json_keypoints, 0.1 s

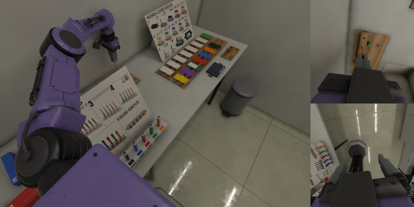R 381 -187 416, 0 0 -100, 0 -100 0, 94. L 536 640 141, 0 0 -100, -5 -100 0, 4. Base. Head 36 54. Camera 110 44 673, 47 35 -81, 59 -81 0
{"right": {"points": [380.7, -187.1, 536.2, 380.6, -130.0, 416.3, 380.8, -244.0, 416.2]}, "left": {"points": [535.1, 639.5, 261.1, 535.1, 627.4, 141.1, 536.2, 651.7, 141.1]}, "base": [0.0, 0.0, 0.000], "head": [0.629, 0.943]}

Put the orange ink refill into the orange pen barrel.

{"right": {"points": [380.1, -187.8, 536.2, 380.1, -130.6, 416.2, 380.3, -244.6, 416.1]}, "left": {"points": [546.5, 615.8, 303.9, 546.3, 605.6, 183.9, 547.8, 625.9, 183.9]}, "head": [0.626, 0.941]}
